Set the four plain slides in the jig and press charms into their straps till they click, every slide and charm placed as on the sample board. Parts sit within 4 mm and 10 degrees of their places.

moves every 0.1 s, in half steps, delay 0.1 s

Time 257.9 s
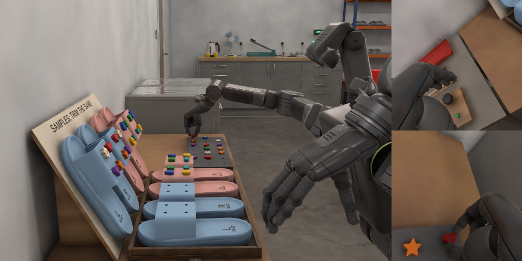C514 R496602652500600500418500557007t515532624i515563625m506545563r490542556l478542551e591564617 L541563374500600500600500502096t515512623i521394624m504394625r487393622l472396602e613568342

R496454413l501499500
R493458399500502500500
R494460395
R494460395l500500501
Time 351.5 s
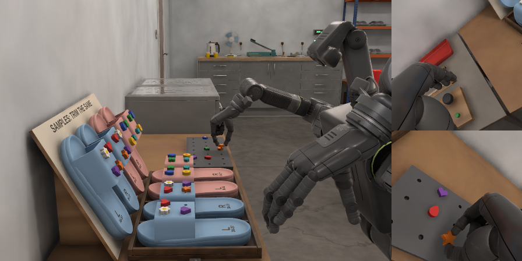C514 R522596589500600499400500505007t514530625i516560625m507544567r490541559l479541554e616572616 L541563374500600500600500502096t515512623i521394624m504394625r487393622l472396602e613567342

R480474396500504500500
R480474394500506500500
R480472394500506500500
R480472394500506500500t501506499i501494498l500499501e387450482
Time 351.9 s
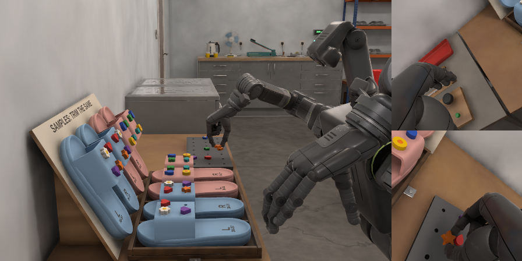C514 R518590567500600500400500508007t514530625i516560626m507544567r490541560l479541554e598565617 L541563374500600500600500502096t515512623i521394624m504394625r487393622l472396602e613567342

R480474396i501493498e390446470
R480472394498504500500e389442458 Le498504502
R482474396498506500500l501500500e394442446
R482474396500506500500e395444434
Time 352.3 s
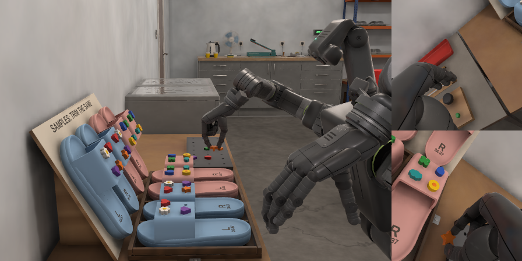C514 R513585545500600500401500512007t515530625i516560626m507544567r490541560l478540555e574554611 L541563374500600500600500502096t515512623i521394624m504394625r487393622l472396602e613567342

R480472396500506500500e401446427
R482474396500504500500
R482476396500504502500
R482480394500506502500i500495498
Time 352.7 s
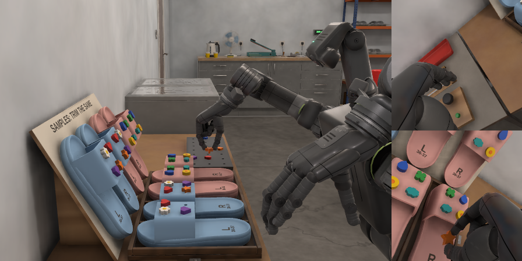C514 R509580523501600500401501516007t515530625i516560626m507544567r490541560l479540555e553542596 L541563374500600500600500502096t515512623i521394624m504394625r487393622l472396602e612568342

R482486396498506500500e437462403
R480490394498504500500
R480492394500504502500i501495499
R482500396500506500500
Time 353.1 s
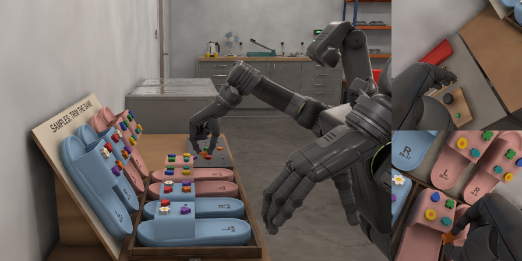C514 R505576500500600500402500520007t515530625i516560625m507544567r490541560l479540555e539534574 L541563373500600500600500502096t515512623i521394624m504394625r487393622l472396602e613567342

R482502396498506500500
R481504398498504502500e474492394
R481508398500504502500e482492390
R482510396500506502500e486500387
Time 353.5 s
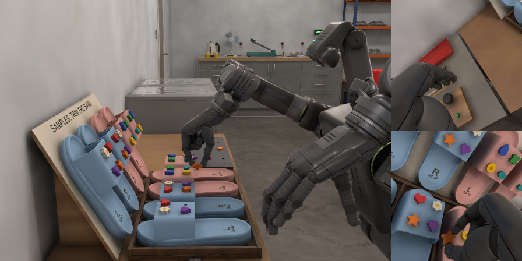C514 R500577477501600500403501523007t515531625i516561626m507544567r490541560l479540555e531532551 L541563373500600500600500502096t515512623i521394624m504394625r487393622l472396602e612568342

R481510400e492506389
R483512406498504502500e497512398
R486512421t501506498i500493498e502512412
R490506445498502502500
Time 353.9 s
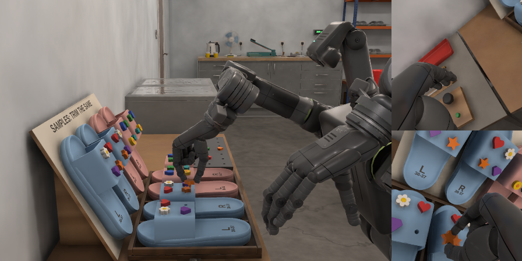C514 R496580455500600500404500527007t515531625i516561626m507544567r490541560l479540555e529533528 L541563373500600500600500502096t515512623i521394624m504394625r487393622l472396602e612568342

R494502469498502502500i501493498
Rt501505499i501494499
hold
hold
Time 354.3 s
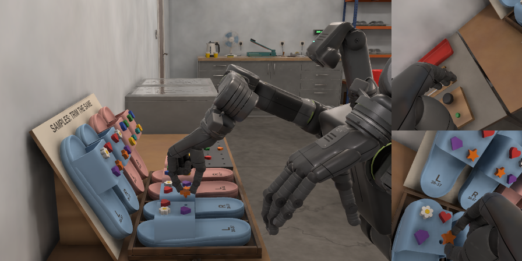C514 R495581447500600500404500528007t515531624i515560626m507544567r490541560l479540555e530534520 L541563373500600500600500502096t515512623i521394624m504394625r487393622l472396602e612568342

hold
R502506502500500500500
R502516504
R502520504
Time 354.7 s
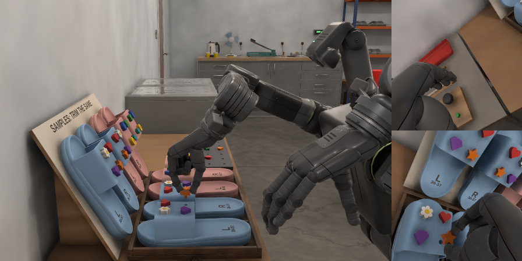C514 R495582447500600500404500528007t515530625i516560626m507544567r490541560l479540555e530534520 L541563374500600500600500502096t515512623i521394624m504394625r487393622l472396602e612568342

R502518504
R502516504
R502512502
R502506502
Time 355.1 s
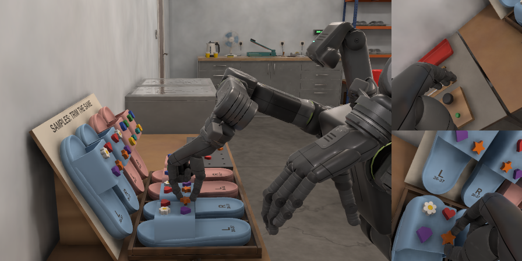C514 R494586448500600500404500528007t515530625i516560626m507544567r490541560l479540555e529537520 L541563373500600500600500502096t515512623i521394624m504394625r487393622l472396602e612568342

hold
hold
hold
Rt500503499i500497499
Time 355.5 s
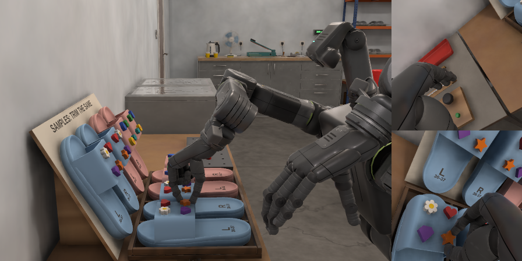C514 R494588448500600500404500528007t515530625i516560626m507544567r490541560l479540555e528537520 L541563374500600500600500502096t515512623i521394624m504394625r487393622l472396602e612568342

Rt500499500i500499500
Ri500501500
Rt500498500i500502500
Rt500498500i500503500
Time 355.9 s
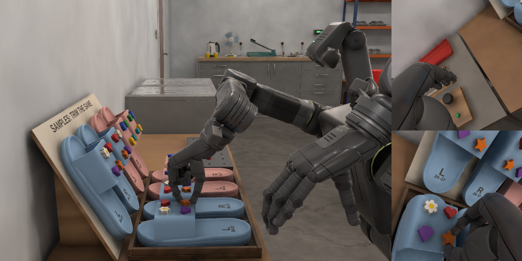C514 R494588448500600500404500528009t515529625i515561626m507544567r490541560l479540555e528537520 L541563373500600500600500502096t515512623i521394624m504394625r487393622l472396602e612568342

Rt500497500
Rt500495500i499508500m500500502r500500502l500500502
Rt500497500i499506499r500499504
Rt500499500r500499505
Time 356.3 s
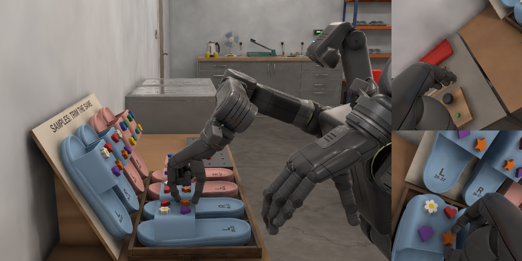C514 R494588448500600500404500528015t515525625i515566626m507544568r490541561l479540555e528537520 L541563373500600500600500502096t515512623i521394624m504394625r487393622l472396602e612568342

Ri500501499m499500502r500499503l500500502
Rm499500502r500500502
Rl500500502
Rm500500502r500500501
Rm500500502
Rm500500502l500499501
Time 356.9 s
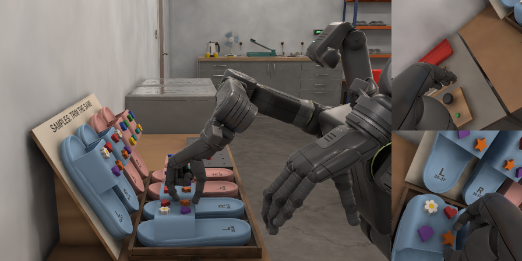C514 R494588448500600500404500528017t515525625i515569625m506544572r490540566l478540559e528537520 L541563373500600500600500502096t515512623i521394624m504394625r487393622l472396602e612568342

R502496502m500500502
R502492502
R502488502l501500500
R504486500m500500501
R508482499
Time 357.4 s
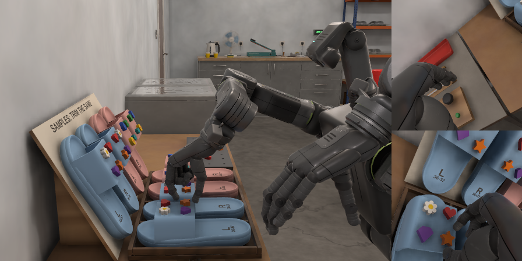C514 R494587448500600500404500528017t515525625i515569625m506544574r490540566l478539559e529537520 L541563373500600500600500502096t515512623i521394624m504394625r487393622l472396602e612568342

R517482493
R527490486
R529500486
R519506493
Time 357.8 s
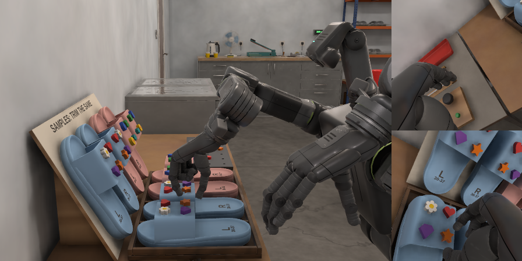C514 R497584446500600500404500528017t515525625i515569625m506544574r490540566l479539559e530535519 L541563374500600500600500502096t515512623i521394624m504394625r487393622l472396602e612568342

R508516499
R502528502
R502528502
R504526502t500501500i500500501
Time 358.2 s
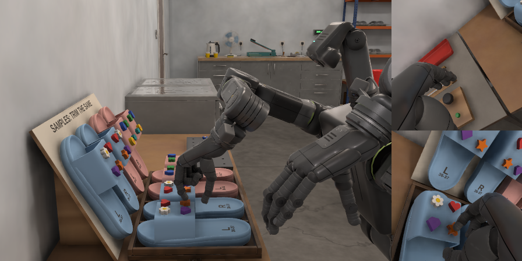C514 R499586445499600499404499529016t515525625i515568625m506544574r490540566l479539559e529536518 L541563374500600500600500502096t515512623i521394624m504394625r487393622l472396602e612567342

hold
hold
hold
R506510500i500502502e502496494
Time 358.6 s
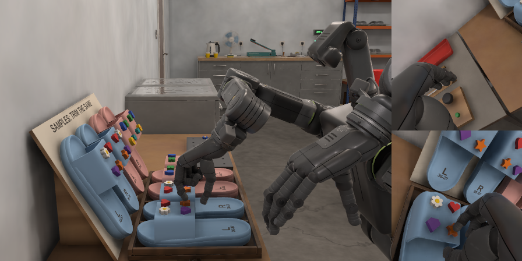C514 R499586445497600499404497529015t515526625i515567624m506544574r490540566l479539559e529537518 L541563374500600500600500502096t515512623i521394624m504394625r487393622l472396602e612568342

R506492504e504490498
R510468523e503484518
R514446549500498496500e505470546
R522440578500494498500i500499499
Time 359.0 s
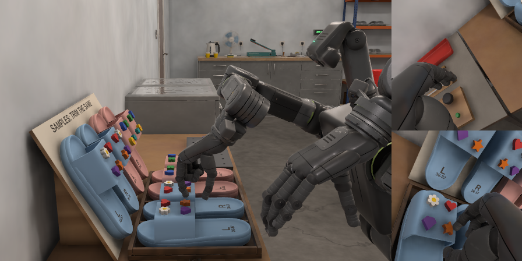C514 R500582447500600500404500528016t515525625i515569626m506544574r490540566l479539559e530535519 L540563373500600500600500502096t515512623i521394624m504394625r487393622l472396602e612567342

R527452594500494500500e509464591
R529460600500494500500e521456598
R531462601500494498500e527462602
R531464601500492498500
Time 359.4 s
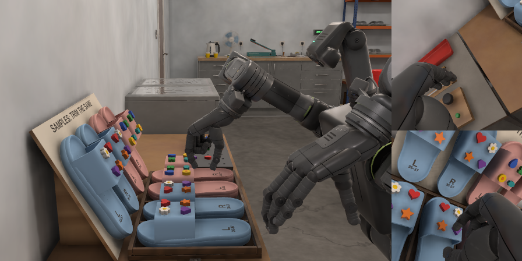C514 R506573467499600500403500524016t515525625i515568625m506544574r490540566l479539559e532526538 L541563374500600500600500502096t515512623i521394624m504394625r487393622l472396602e612568342

R529466602500492500500
R528470604500494500500
R528474604500494498500
R528478604502494498500
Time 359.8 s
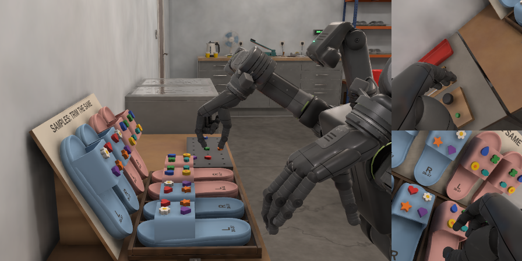C514 R511566488499600499402500519016t515525625i515568625m506544574r490540566l479539559e538524560 L541563374500600500600500502096t515512623i521394624m504394625r487393622l472396602e612568342

R530482605502494498500e551514600
R530488605500494500500
R530492606500492500500
R530496608
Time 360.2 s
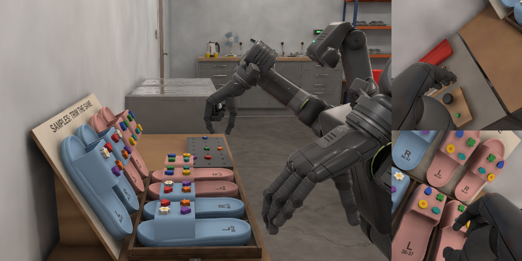C514 R517563510499600499401500514016t515525625i515568625m506544574r490540566l479539559e548528582 L541563373500600500600500502096t515512623i521394624m504394625r487393622l472396602e612568342

R528498606502494498500
R530498605502494498500
R530498605500494500500e589554575
R530500605500494500500e595558567
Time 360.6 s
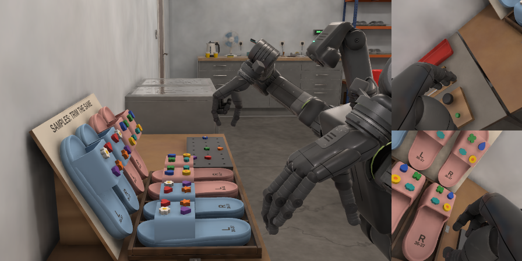C514 R523563532500600500400500510016t515525625i515568625m506544574r490540566l479539559e563539601 L541563374500600500600500502096t515512623i521394624m504394625r487393622l472396602e613568342

R530498606500492500500e596560553
R530500606500492498500
R528498604500494500500
R528500604502494500500
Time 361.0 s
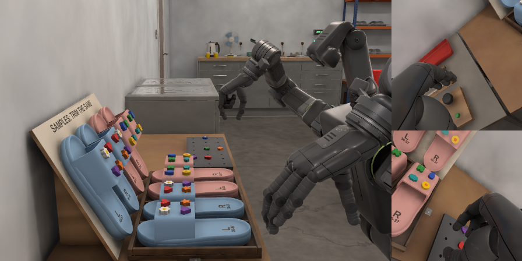C514 R529563555500600499400500504016t515525625i515568625m506544574r490540566l479539559e584552614 L541563374500600500600500502096t515512623i521394624m504394625r487393622l472396602e613568342

R528498604502494500500
R529498600500494500500
R525498590500494500500
R519500568
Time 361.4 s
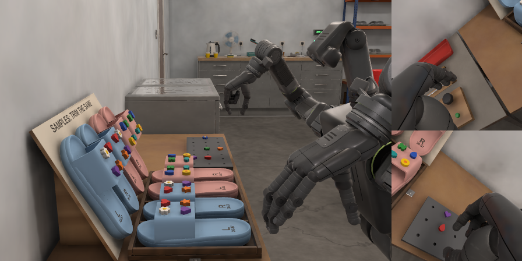C514 R535563576500600499400500500016t515525625i515568625m506544574r490540566l479539559e601565617 L541563374500600500600500502096t515512623i521394624m504394625r487393622l472396602e613568342

R513500545502496500500
R507498521
R502498506
R500498500
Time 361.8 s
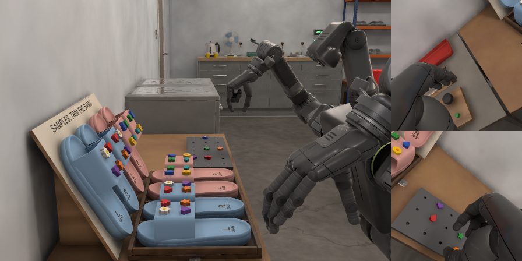C514 R537563584500600500400500498016t515526625i515568625m506544574r490540566l479539559e608569617 L541563374500600500600500502096t515512623i521394624m504394625r487393622l472396602e613568342

hold
hold
hold
R500500498
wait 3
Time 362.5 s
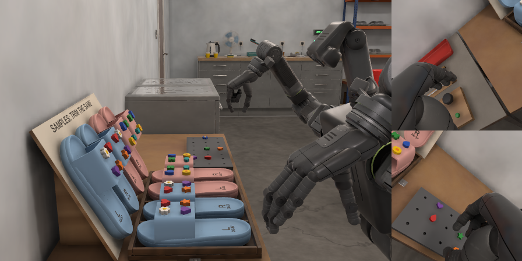C514 R537563584500600500400500498016t515526625i515568625m506544574r490540566l479539559e607569617 L541563374500600500600500502096t515512623i521394624m504394625r487393622l472396602e613568342

hold
hold
hold
hold
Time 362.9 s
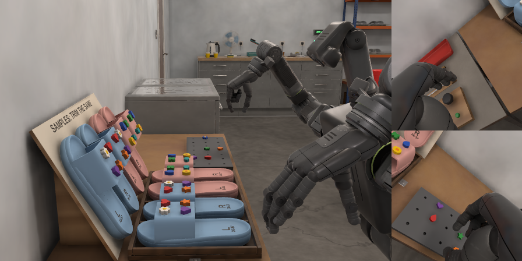C514 R537563584500600500400500498016t515526625i515568625m506544574r490540566l479539559e607569617 L541563374500600500600500502096t515512623i521394624m504394625r487393622l472396602e613568342

hold
hold
hold
hold
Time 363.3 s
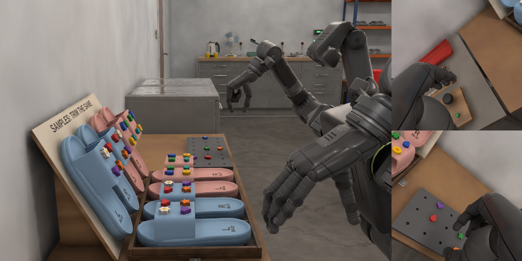C514 R537563584500600500400500498016t515526625i515568625m506544574r490540566l479539559e607569617 L541563374500600500600500502096t515512623i521394624m504394625r487393622l472396602e613568342

done
